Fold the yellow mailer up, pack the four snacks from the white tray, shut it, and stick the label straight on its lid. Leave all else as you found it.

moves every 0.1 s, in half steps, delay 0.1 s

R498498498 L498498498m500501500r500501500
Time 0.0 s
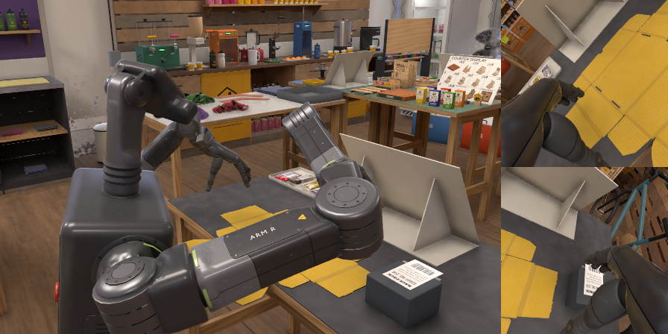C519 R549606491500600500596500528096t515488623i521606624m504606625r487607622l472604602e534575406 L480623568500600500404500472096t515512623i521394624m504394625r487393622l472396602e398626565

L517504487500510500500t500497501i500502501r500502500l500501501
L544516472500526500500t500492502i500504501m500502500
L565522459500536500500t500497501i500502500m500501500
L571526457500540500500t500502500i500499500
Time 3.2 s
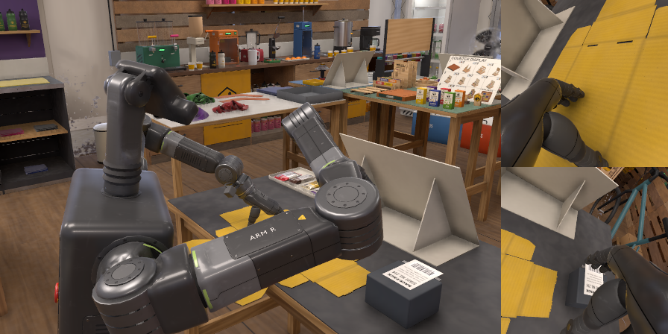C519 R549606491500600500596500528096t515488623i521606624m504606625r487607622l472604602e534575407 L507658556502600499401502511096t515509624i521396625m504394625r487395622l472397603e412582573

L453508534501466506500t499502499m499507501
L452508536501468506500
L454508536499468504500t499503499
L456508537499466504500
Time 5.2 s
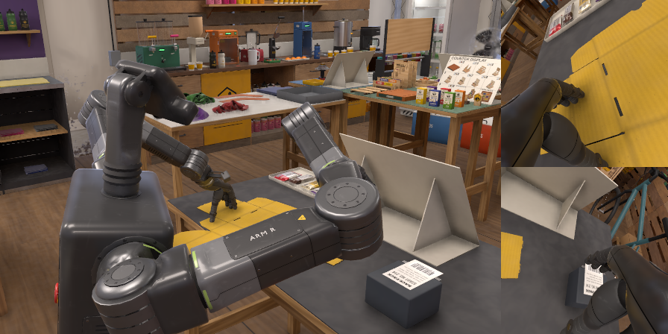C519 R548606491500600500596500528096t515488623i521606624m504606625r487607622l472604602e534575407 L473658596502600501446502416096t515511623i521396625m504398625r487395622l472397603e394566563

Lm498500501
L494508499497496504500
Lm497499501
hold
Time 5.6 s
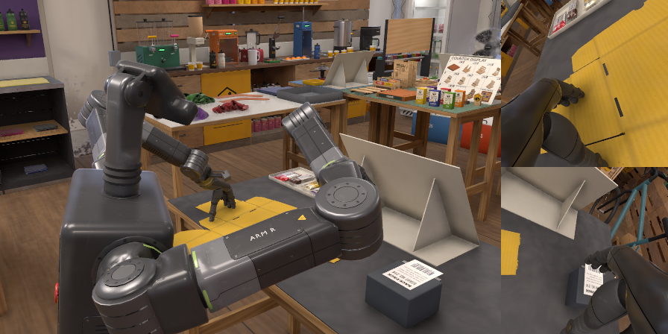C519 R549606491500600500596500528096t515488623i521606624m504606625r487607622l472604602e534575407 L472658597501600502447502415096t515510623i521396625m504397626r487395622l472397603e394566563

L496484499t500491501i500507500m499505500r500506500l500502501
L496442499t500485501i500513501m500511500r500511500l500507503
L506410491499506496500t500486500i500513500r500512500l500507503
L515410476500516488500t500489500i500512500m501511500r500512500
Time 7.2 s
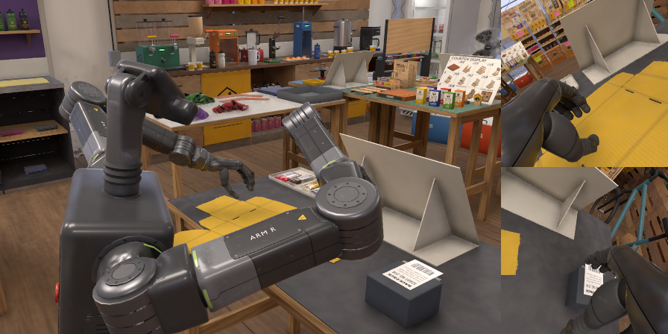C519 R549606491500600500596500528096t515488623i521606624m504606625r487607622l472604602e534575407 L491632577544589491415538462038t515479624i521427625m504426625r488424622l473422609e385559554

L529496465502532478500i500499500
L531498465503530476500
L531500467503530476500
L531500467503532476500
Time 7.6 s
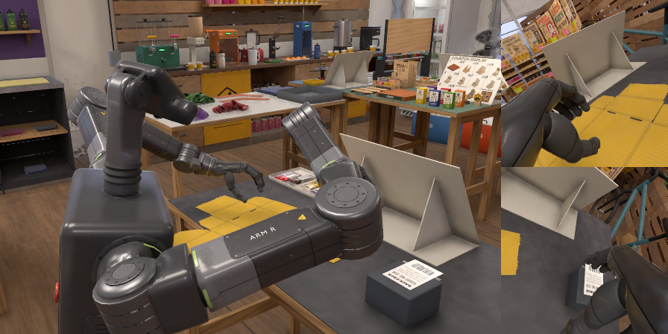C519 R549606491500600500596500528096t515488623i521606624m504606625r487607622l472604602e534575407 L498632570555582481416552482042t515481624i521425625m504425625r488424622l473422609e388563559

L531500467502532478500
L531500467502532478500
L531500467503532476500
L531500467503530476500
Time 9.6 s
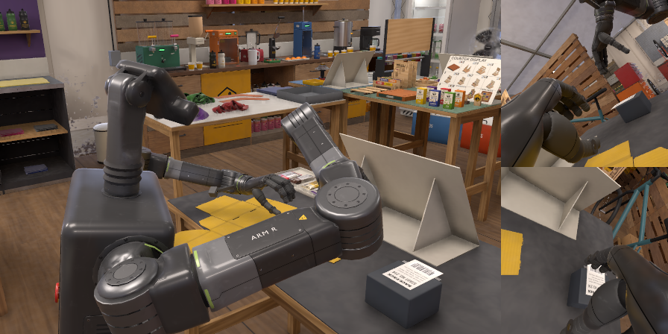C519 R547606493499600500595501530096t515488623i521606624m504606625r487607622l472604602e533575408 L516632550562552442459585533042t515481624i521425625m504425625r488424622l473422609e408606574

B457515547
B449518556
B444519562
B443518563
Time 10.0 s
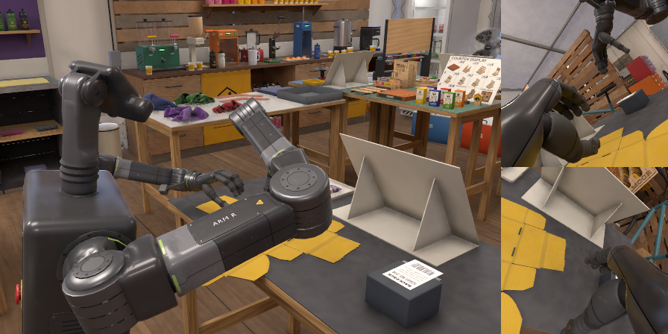C519 R514605511500600500590500544096t515488623i521606624m504606625r487607622l472604602e518575423 L476632563571552452455585527042t515481624i521425625m504425625r488424622l473422609e371605570

B447517559
B453516552
B462513543
B474509530
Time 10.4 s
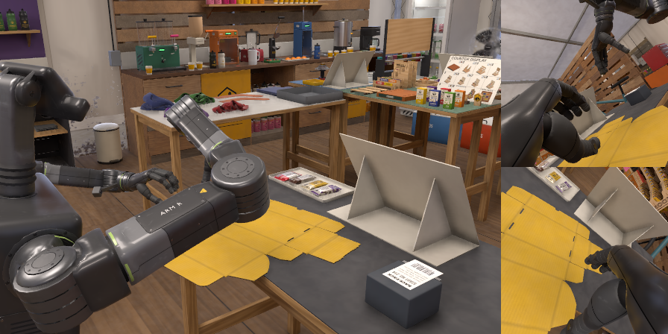C519 R476606524500600500581500559096t515488623i521606624m504606625r487607622l472604602e494575438 L429632568578552465451585519042t515481624i521425625m504425625r488424622l473422609e323606558

B487505516
hold
hold
hold
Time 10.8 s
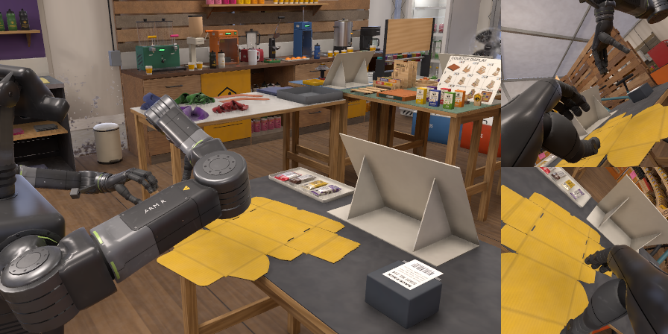C519 R468606526500600500578500562096t515488623i521606624m504606625r487607622l472604602e486575443 L419632569579552469450585516042t515481624i521425625m504425625r488424622l473422609e308606552

hold
hold
hold
hold
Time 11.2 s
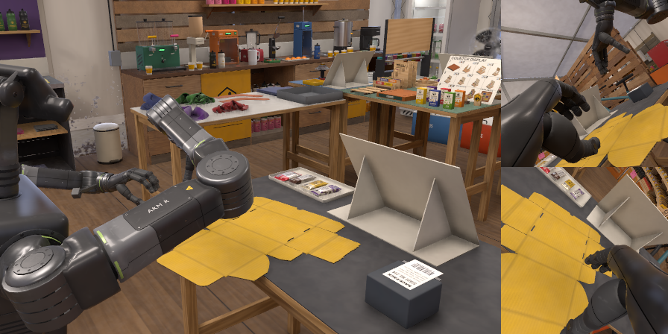C519 R468606527500600500578500562096t515488623i521606624m504606625r487607622l472604602e486575443 L419632569579552468451585516042t515481624i521425625m504425625r488424622l473422609e309606552

hold
hold
hold
L508528491503508494500
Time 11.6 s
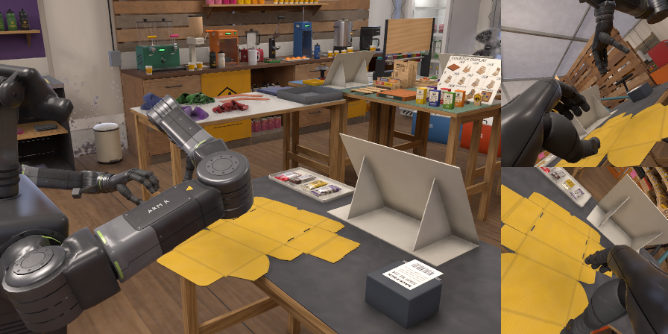C519 R468606527500600500578500562096t515488623i521606624m504606625r487607622l472604602e486575443 L419632569579552468450585516042t515481624i521425625m504425625r488424622l473422609e309606552

L519560485506516489500
L526578482507522487500
L525574484509520487500
L523574484506516491500
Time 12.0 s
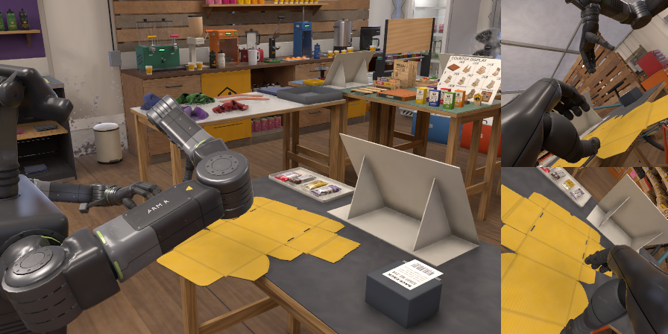C519 R468606527500600500578500562096t515488623i521606624m504606625r487607622l472604602e486575443 L423644567579548461459588525042t515481624i521425625m504425625r488424622l473422609e315617553

L521570486503510494500
L519552485503504496500
L521532486
L528516481
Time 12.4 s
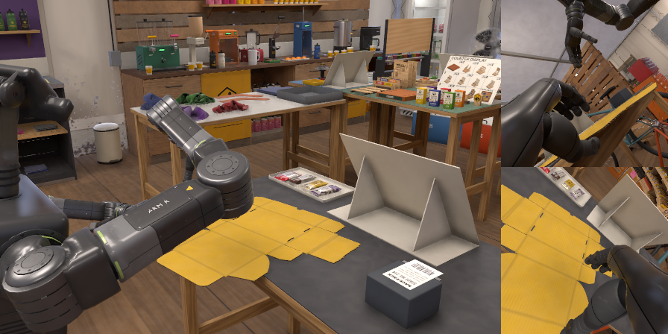C519 R468606527500600500578500562096t515488623i521606624m504606625r487607622l472604602e486575443 L427657564579545458465589529042t515481624i521425625m504425625r488424622l473422609e325629553

L537508476t500497500i500503500m500503500r500503500l500503500
L537502478t500495500i500505500m500505500r500505500l500505500
L532498482i500505500m500505500r500505500l500505500
L528496483t500496500i500505500m500505500r500505500l500505500
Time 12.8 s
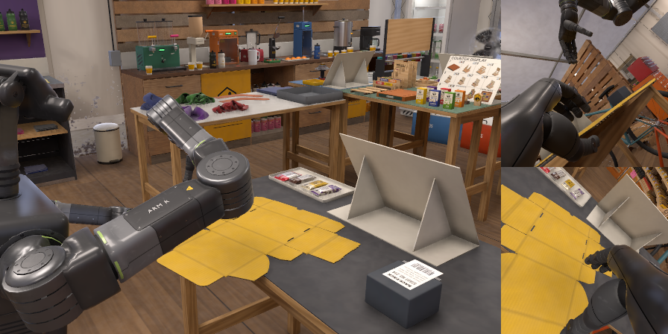C519 R468606527500600500578500562096t515488623i521606624m504606625r487607622l472604602e486575443 L434659560578545458465589529035t515478624i521429625m504428625r488428622l473426609e329633553

L525496484t500496500i500505500m500505500r500505500l500505500
L517494487i500505500m500505500r500505500l500505500
L508492491t500496500i500505500m500505500r500505500l500505500
L503490494t500496500i500505500m500505500r500505500l500505500
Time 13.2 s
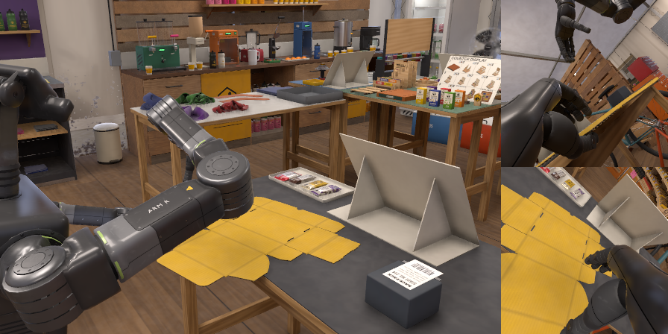C519 R468606527500600500578500562096t515488623i521606624m504606625r487607622l472604602e486575443 L439659558578545458464589529025t515474624i521435626m504434625r488434622l472432609e331635553

L503490496t500496500i500506500m500505500r500505500l500505500
L502490498t500501500i500506500m500505500r500505500l500505500
L500490498i500506500m500505500r500505500l500505500
L500490498i500506500m500505500r500505500l500505500
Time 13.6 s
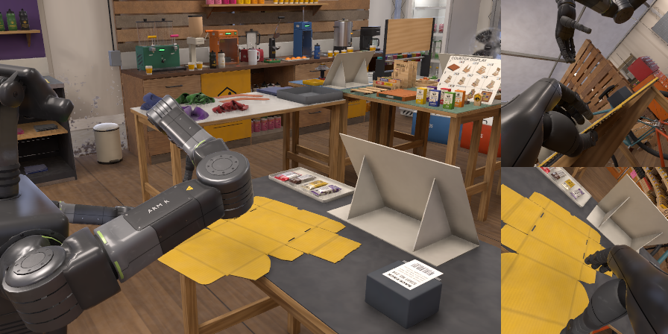C519 R468606527500600500578500562096t515488623i521606624m504606625r487607622l472604602e486575443 L440657558578545458464589529016t515472624i521442626m504441625r488440622l472438609e331634553

L498490498i500506500m500505500r500505500l500505500
L498490498i500505500m500505500r500505500l500505500
L500492498t500497500i500502500m500501500r500506500l500506500
L501494496t501487497i499506497m500501498r500506500l500506500
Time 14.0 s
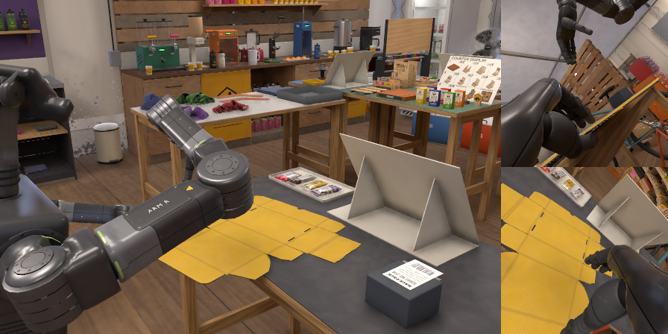C519 R468606527500600500578500562096t515488623i521606624m504606625r487607622l472604602e486575443 L439656558578545458464589529012t515474625i521448626m504447626r488447622l472445609e331633553

Lt502474492i499512494m501504497
Lt504465484i499516491m501508496l501502500
Lt504465483i499516490m501508496
Lt504466483i498522488m500508497r500502499l500501500
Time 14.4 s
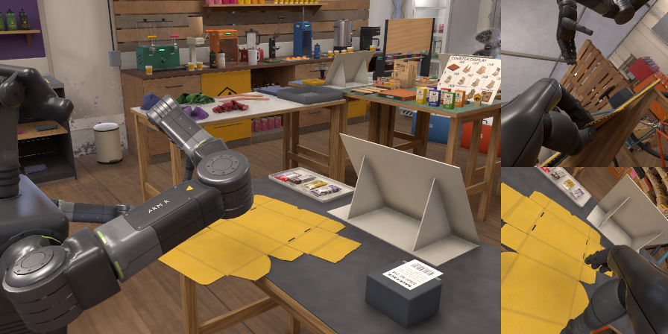C519 R468606527500600500578500562096t515488623i521606624m504606625r487607622l472604602e486575443 L439655557579545458465589529000t516464623i520451625m505451623r487451622l472450609e331633553

Li498524487r501507496
Lt504468484l500501500
Lm501508496r502506497
hold
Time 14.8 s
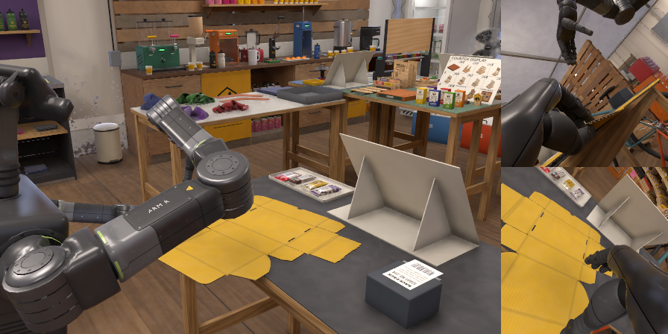C519 R468606527500600500578500562096t515488623i521606624m504606625r487607622l472604602e486575443 L439655557579545458465589529000t516464623i521451625m504452623r487453621l472451609e331633553

Lr501504498
hold
L499494496
hold
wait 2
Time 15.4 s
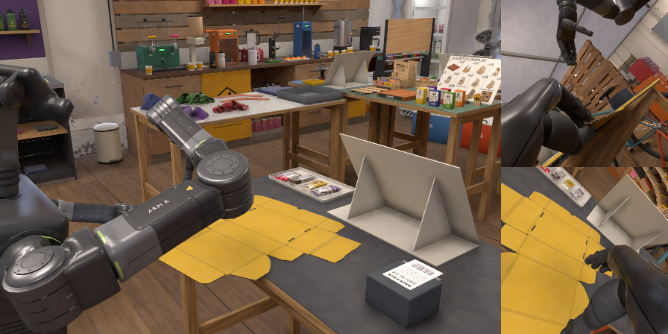C519 R468606527500600500578500562096t515488623i521606624m504606625r487607622l472604602e486575443 L439655557579545458465589529000t516464623i521451625m504452623r487453621l472451609e330633553

L490500480500492502500
L479500459500486502500
L471502448500482502500
L474500446500480500500
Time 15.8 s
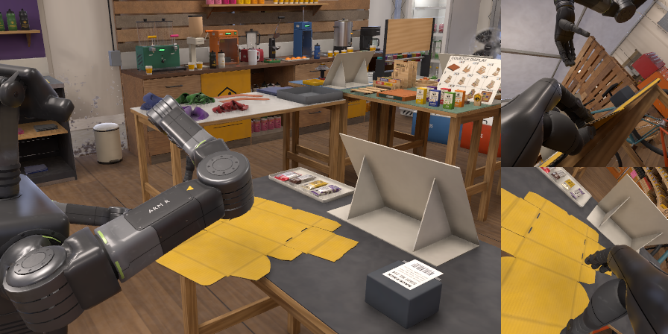C519 R468606527500600500578500562096t515488623i521606624m504606625r487607622l472604602e486575443 L437655552581545463462589527000t516464623i521451625m504452623r487453621l472451609e325632552

L478500447500480500500
L479500447502480500500
L482498446502478502500
L484498446500478502500
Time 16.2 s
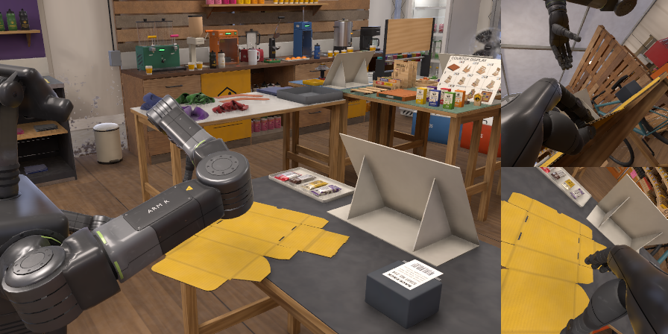C519 R468606527500600500578500562096t515488623i521606624m504606625r487607622l472604602e486575443 L432656542586546475459589521000t516464623i521451625m505452623r487453621l472451609e314629548

L486498446500478500500m500508495e463506471
L491498449500478500500e466520463
L497498451500478500500e471538452
L501498453500476500500e473554438
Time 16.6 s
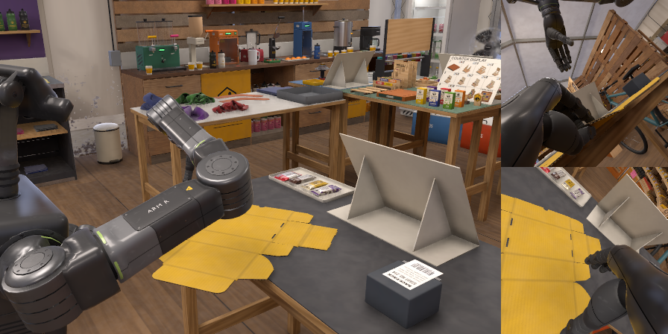C519 R468606527500600500578500562096t515488623i521606624m504606625r487607622l472604602e486575443 L430656532588546489456589514000t516464623i521452625m502452623r487453621l472451609e306630541

L502498458500476500500t503467484m503509495r501503499e478568425
L505498462500478502500
L504498476500486502500
hold
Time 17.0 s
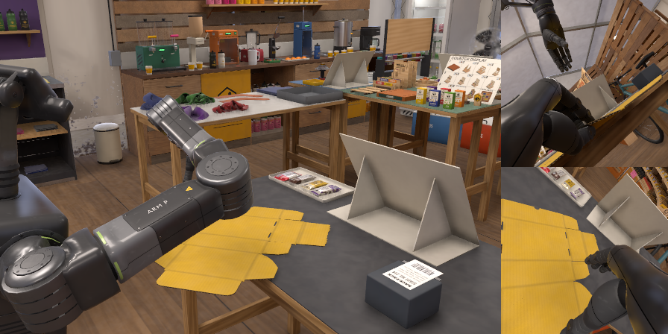C519 R468606527500600500578500562096t515488623i521606624m504606625r487607622l472604602e486575443 L431656525589546503454589507000t516465623i521452625m502452623r488453622l472451609e301644526

hold
Lm503510493r501504498
hold
hold
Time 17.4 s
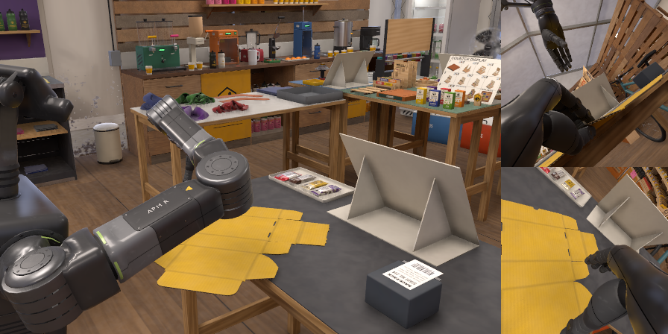C519 R468606527500600500578500562096t515488623i521606624m504606625r487607622l472604602e486575443 L431656525589546504454589506000t516465623i521452625m503452623r488453622l472451609e301646524

Le500488512
Le501480525
Le503476529
Le505476529
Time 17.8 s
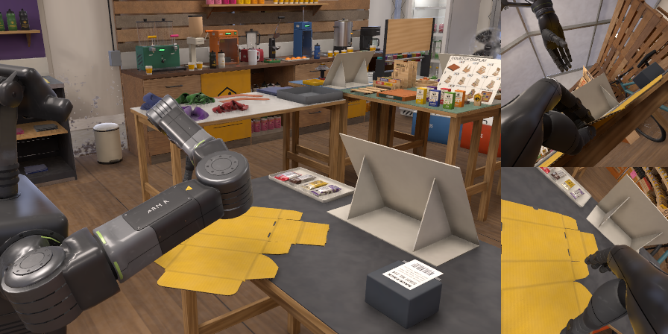C519 R468606527500600500578500562096t515488623i521606624m504606625r487607622l472604602e486575443 L431656525589546503454589506000t516465623i521452625m503452623r488453622l472451609e301644527

Le506472532
Le508470534
Le509468536
Le513466537
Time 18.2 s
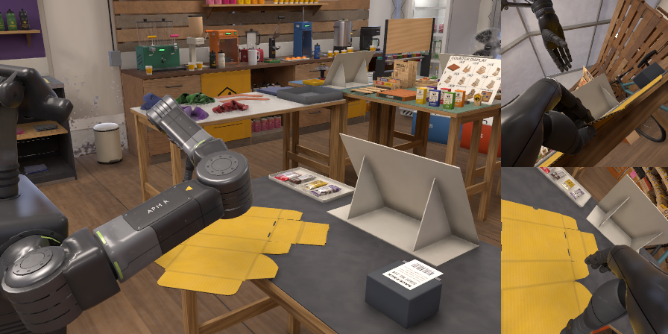C519 R468606527500600500578500562096t515488623i521606624m504606625r487607622l472604602e486575443 L431656525589546504454589506000t516465623i521452625m503452623r488453621l472451609e303638533

Le515464538
Le516464536
Le518468532
Le517468530
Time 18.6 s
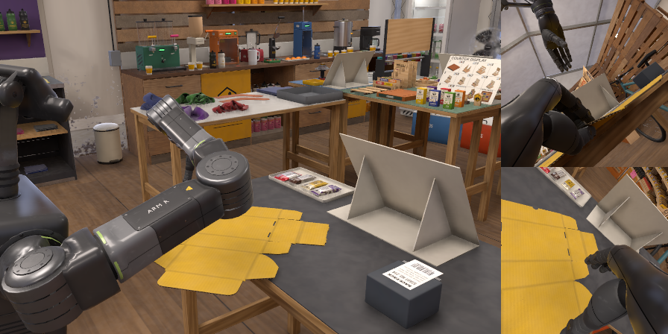C519 R468606527500600500578500562096t515488623i521606624m504606625r487607622l472604602e486575443 L431656525589546504454589506000t516465623i521452625m503452623r488453621l472451609e306631541

L501498496500498500500e518476526
L508498489500490500500e513506507
L518498479500482500500
L523496474500476500500
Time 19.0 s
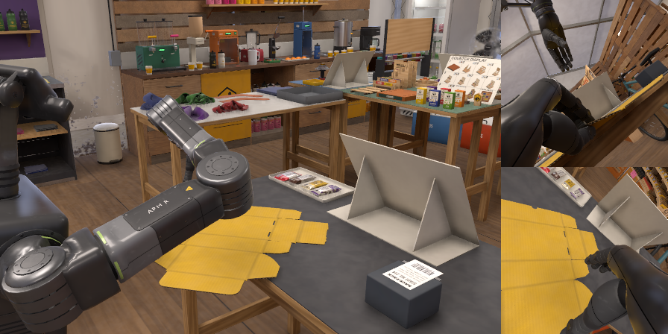C519 R468606527500600500578500562096t515488623i521606624m504606625r487607622l472604602e486575443 L432656524589545507454589504000t516465623i521452625m503452623r488453621l472451609e309628545

L525498474500476502500
L526498479502476502500
L526498481502476500500t502467484i497524487m502511493
L528498483500476500500
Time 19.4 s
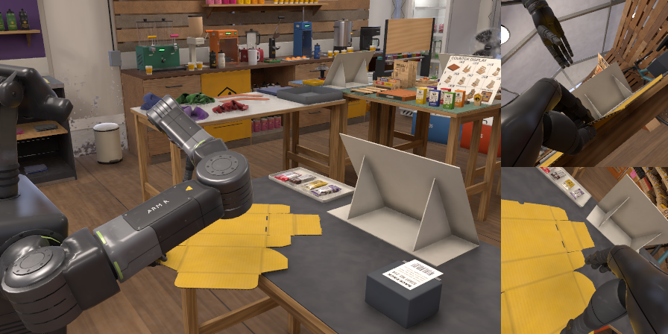C519 R468606527500600500578500562096t515488623i521606624m504606625r487607622l472604602e486575443 L438656520586546522454589497000t516465623i521452625m503452623r488453621l472451609e312642539

L532498484500476502500
L535498488500476502500
L536498491500476502500
L540498495502476500500
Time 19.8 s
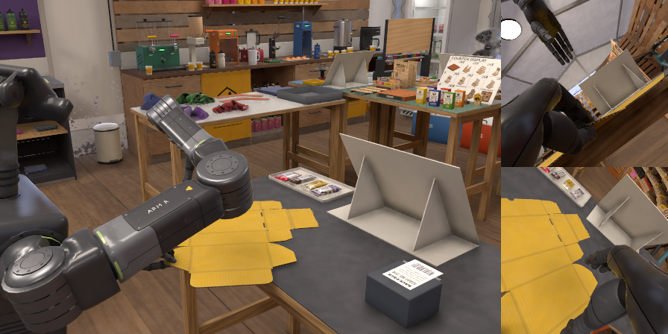C519 R468606527500600500578500562096t515488623i521606624m504606625r487607622l472604602e486575443 L444656518581546536455588489000t515465623i521452625m504452623r488453621l472451609e320655530

L541496498502476500500
L543498500500476500500
L542498502500476500500
L544498504500476500500
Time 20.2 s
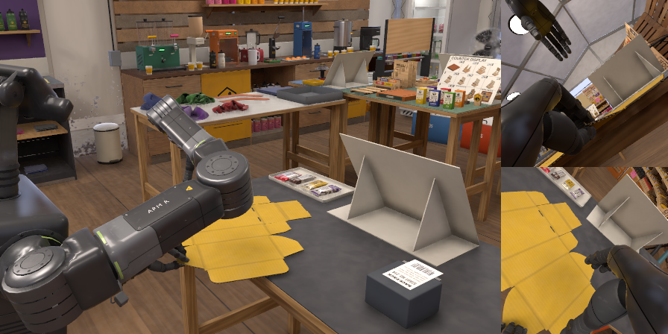C519 R468606527500600500578500562096t515488623i521606624m504606625r487607622l472604602e486575443 L453656519574546549458589482000t515465623i521452625m504453622r488453621l472451609e332666521

L544496506500476500500
L545496511500476502500
L544498513500474502500
L546498515500474500500
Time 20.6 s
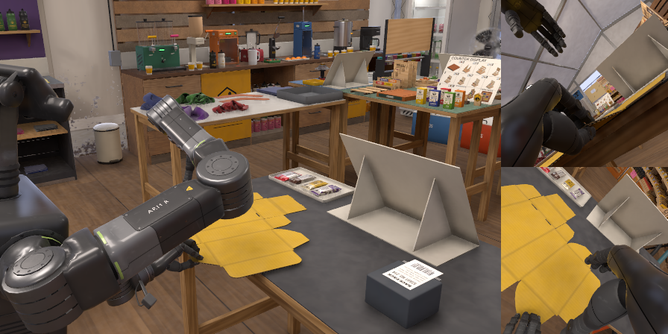C519 R468606527500600500578500562096t515488623i521606624m504606625r487607622l472604602e486575443 L462656521565546561461589475000t515465623i521453625m504453623r488453621l472451609e346673513

L542498514500478500500
L527496509500486500500
L509496504
hold
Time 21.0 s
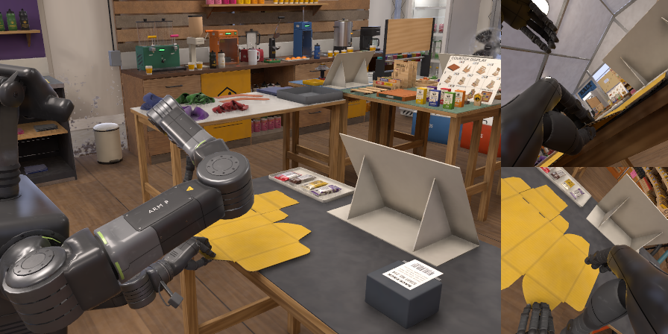C519 R468606527500600500578500562096t515488623i521606624m504606625r487607622l472604602e486575443 L469656524556546569465589470000t515465623i521453625m504453622r488453621l472451609e359675506

hold
Lt503467484r500503499
hold
L496504497503498496500
L491516494510498488500
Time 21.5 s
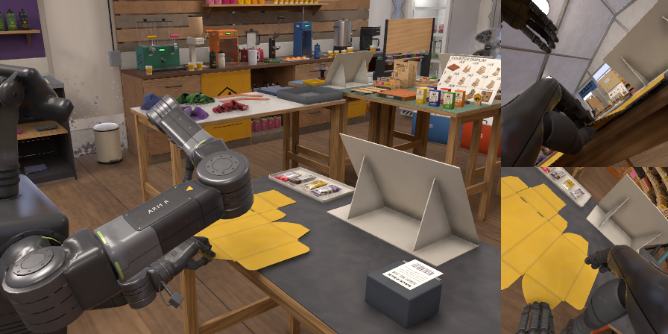C519 R468606527500600500578500562096t515488623i521606624m504606625r487607622l472604602e486575443 L469656524556545569465589470000t515465623i521453625m504453622r487453622l472451609e359675506

L489522492515500485500
L493520493515500487500
L497518495512500488500
L497518495512500488500
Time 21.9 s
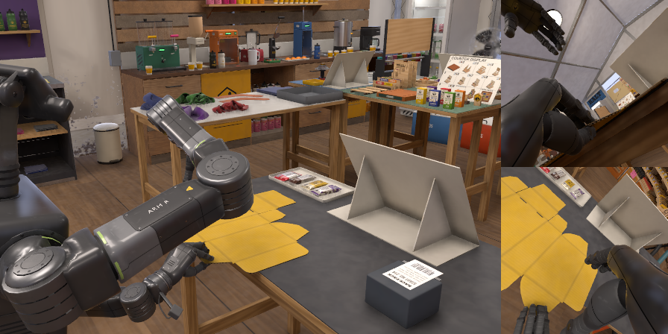C519 R468606527500600500578500562096t515488623i521606624m504606625r487607622l472604602e486575443 L467659523560534573473594479000t515465623i521452625m504453623r487453622l472451609e357675507

L496512497510500492500t501482494i499513494m501506497r500501499
L498506498t499500500i500501500m500499500r500499500
Lt500501500i501499500l500499500
Lt501501500i502499500m500498500r500498500l500498500
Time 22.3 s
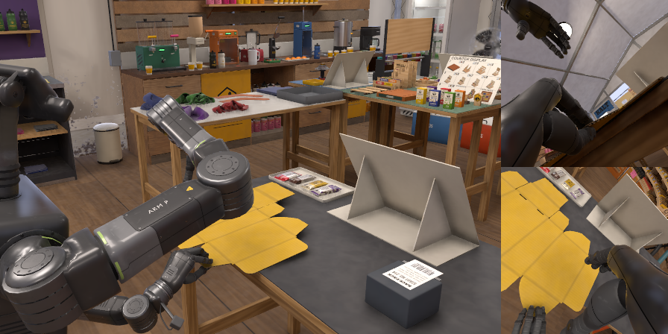C519 R468606527500600500578500562096t515488623i521606624m504606625r487607622l472604602e486575443 L467661523562524575479597486000t515466624i518451625m504452623r487453621l472451609e356675508

Lt500501499i501495501m500498500r500497500l500497500
Lt500501499i501495501m500497500r500496500l500496500
Lt500506499i501485500m499488501r500489501l500490500
Lt499513500i501480498m500486501r499478501l500481500
